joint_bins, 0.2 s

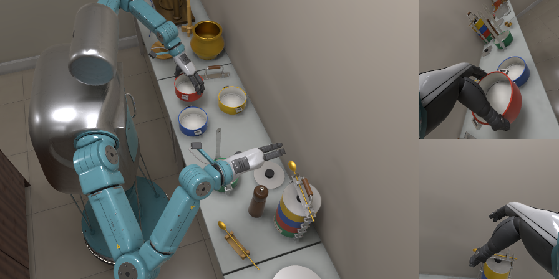R joints 34 64 4 130 60 -57 57, 516 -283 378, 52 52 -67, 84 -17 52, 96, tips 15 -12 123, 21 106 124, 4 106 125. L joints 66 84 -72 138 73 -41 5, 373 229 121, 4 -6 -100, -62 78 -7, 96, tips 15 17 120, 21 -111 121, 4 -110 124. Torso joints 277. Base. Camera 289 -793 1247, 9 55 -83, 99 -15 1

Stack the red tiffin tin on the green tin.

129 128 128 128 128 128 128 255 128 128 128 128 128 128 128 128 128 156 102 126 137 109 98 180 255 128 128 128 128 128 128 128 128 128 127 128 128 128
